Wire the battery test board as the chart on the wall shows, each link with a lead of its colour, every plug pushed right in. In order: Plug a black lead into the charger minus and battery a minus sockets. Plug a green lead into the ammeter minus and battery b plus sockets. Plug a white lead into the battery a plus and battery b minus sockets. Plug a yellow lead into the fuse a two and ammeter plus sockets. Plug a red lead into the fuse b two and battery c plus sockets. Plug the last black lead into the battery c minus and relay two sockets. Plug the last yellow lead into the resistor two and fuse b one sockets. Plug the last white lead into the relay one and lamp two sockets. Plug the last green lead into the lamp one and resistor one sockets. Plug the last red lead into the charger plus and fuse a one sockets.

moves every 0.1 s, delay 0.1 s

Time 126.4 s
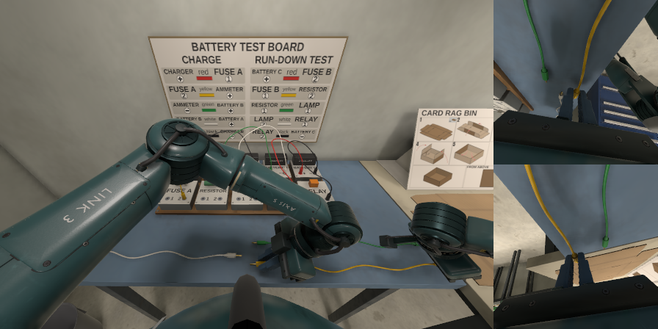C538 R620608292559580500505497600011e636543241 L510608293443582501502502400011e474536306 E500538

R476472512509508513500 L483473511506494485500
R474473512509509515500 L483473512506493485500
R473474512509509515500 L484474512506493485500
R472474513509509515500 L484474512506494485500
R470476514509508515500 L484477513506494485500
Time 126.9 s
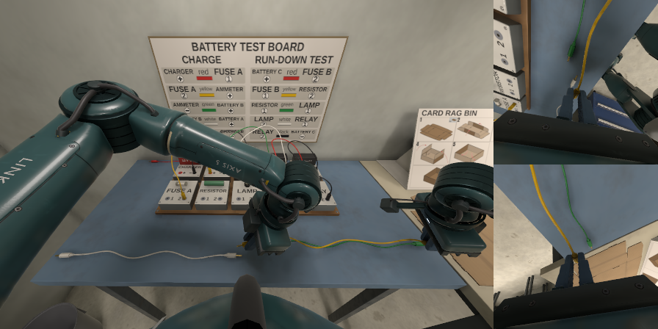C538 R607593298538592506522485596011e636541240 L502594299467594505516511402011e451523310 E500538

R467479515509509515500 L484479514506493484500
R465484515508509515500 L483484515506493484500
R462488517509508515500 L481488516507494485500
R459491518509508515500 L480491517507494485500
R457493518509509515500 L481494517506494485500
